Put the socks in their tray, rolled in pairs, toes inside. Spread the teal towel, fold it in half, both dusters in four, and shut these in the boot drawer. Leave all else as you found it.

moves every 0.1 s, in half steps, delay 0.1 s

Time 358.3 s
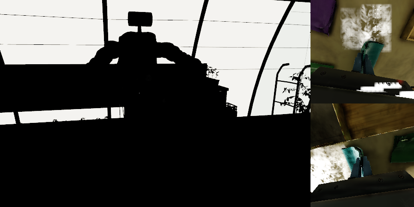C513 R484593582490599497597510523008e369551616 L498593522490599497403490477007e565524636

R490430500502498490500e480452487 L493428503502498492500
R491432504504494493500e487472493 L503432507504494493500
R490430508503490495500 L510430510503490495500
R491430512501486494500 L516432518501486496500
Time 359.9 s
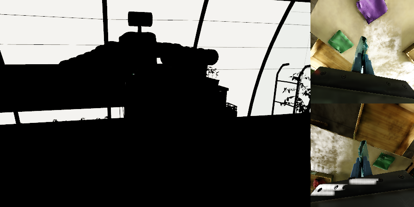C513 R475564592500600500567500575008e352527614 L519564552500600500434500425007e599508650

R494496519500466500500 L546496578502466500500
R496496519500468500500 L544496578500468500500
R496496518500468500500 L538498574500468500500
R497498514500468500500 L531498571502468500500e543504538
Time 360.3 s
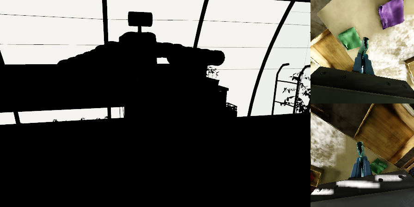C513 R474564595501600500547500588008e350527614 L528564567501600499453500412007e614510661

R497498512500468500500 L525498569502468500500
R497498512500470502500 L522498567500470500500
R497500512500472502500 L518500564500472502500
R500502510498474500500 L515502561500474502500
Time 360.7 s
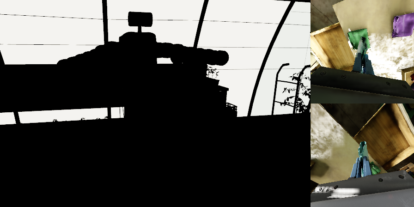C513 R473564597500600500527500596007e350526614 L533564581500600499474499404007e623511671

R502504511498474500500 L513506560500474500500
R502508511498474500500e502498498 L512508562498474500500
R502510511498476500500 L510510562498474500500
R504512509498476500500 L510512564500474500500
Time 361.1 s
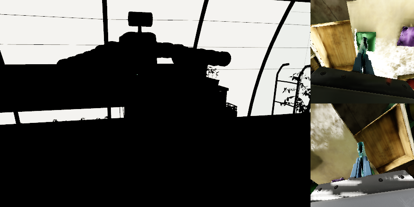C513 R474566599500600498509502600007e349526615 L535566594500600498492498400007e630512680

R506514510498474502500 L509514561500474500500
R506514508498474502500 L505514559500476500500
R506516508500474500500 L502516562500474500500e517510526
R506518508500474500500 L500516562498474500500
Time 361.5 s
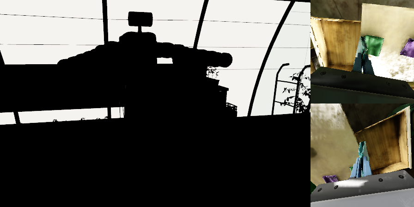C513 R475570600500600497492503600007e350526614 L537569605500600498508498400007e634514685

R506516508498476500500 L497514557498476500500
R505510505498484500500 L497510538500484500500
hold
hold
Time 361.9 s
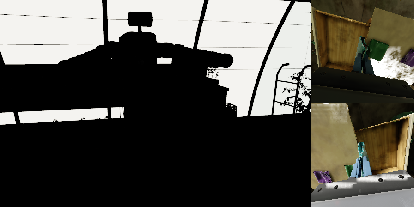C513 R477573601501600496479504598007e351528614 L537572614501600496522496402007e638516691

hold
hold
hold
R497494505 L497496503
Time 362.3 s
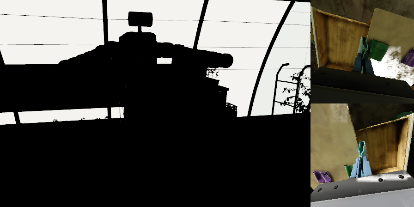C513 R477573601501600497479504598007e351528614 L537572614501600497522497402007e638516692

L497496505
hold
hold
hold
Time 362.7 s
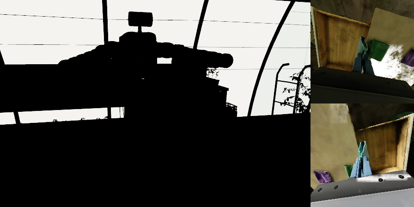C513 R477573602501600497479504598007e351528614 L537572615501600497522497402007e638516692

hold
hold
L498496502
hold
